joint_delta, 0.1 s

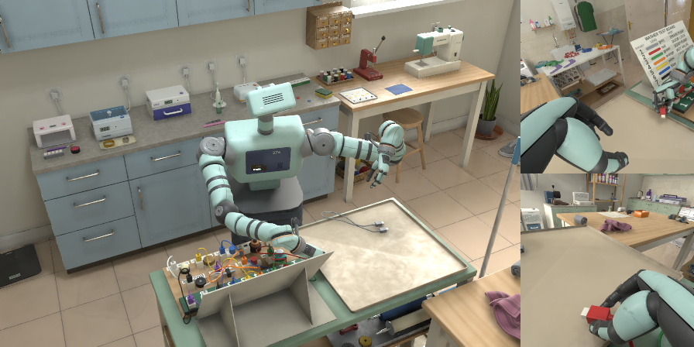R joints 78 11 -31 54 102 -85 32, 581 111 49, -47 39 -79, 69 72 -6, 6, tips 13 26 105, 13 53 105, 6 37 56. L joints 27 76 31 118 132 -109 82, 430 333 243, 0 -51 -86, -100 0 0, 16, tips 13 -19 105, 12 -59 105, 5 -36 62. Torso joints 184. Base. Camera 1916 -290 1320, -83 12 -55, 16 99 -2

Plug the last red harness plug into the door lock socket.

R501500500501501499501494t500506499i501495499m500500500 L500500500500500500500501t500500500i500500500m500500500 B500500500
